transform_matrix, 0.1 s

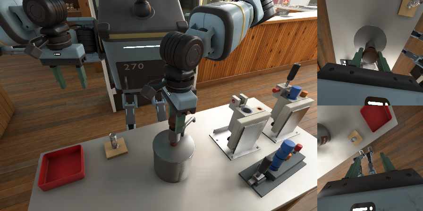R 361 -248 277, 0 1 -100, -15 -99 -1, 58. L 526 51 215, 0 0 -100, -99 -17 0, 40. Base. Camera 861 -51 538, -79 13 -60, 16 99 0
right matrix: 0.988 -0.155 0.003 0.361 -0.155 -0.988 0.008 -0.248 0.002 -0.009 -1.000 0.277; gripper: 0.058
left matrix: 0.165 -0.986 0.004 0.526 -0.986 -0.165 0.002 0.051 -0.001 -0.004 -1.000 0.215; gripper: 0.040
base: 0.000 0.000 0.000

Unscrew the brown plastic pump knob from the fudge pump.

right matrix: 0.988 -0.155 0.003 0.362 -0.155 -0.988 0.008 -0.248 0.001 -0.009 -1.000 0.277
left matrix: 0.181 -0.984 0.004 0.527 -0.984 -0.181 0.001 0.051 0.000 -0.004 -1.000 0.216; gripper: 0.030
